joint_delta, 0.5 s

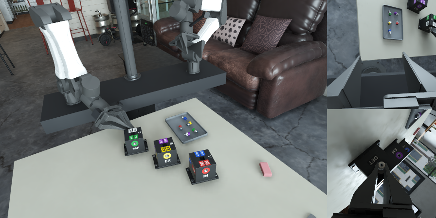R joints 21 8 162 -50 81 55, 369 -119 53, 75 44 -49, 11 64 76, 11. L joints 63 -64 142 68 112 -111, 217 218 215, 57 -29 -77, 9 -91 40, 75. Camera 982 -200 522, -79 27 -55, 37 92 -8

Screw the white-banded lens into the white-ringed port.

R499502500492498502515
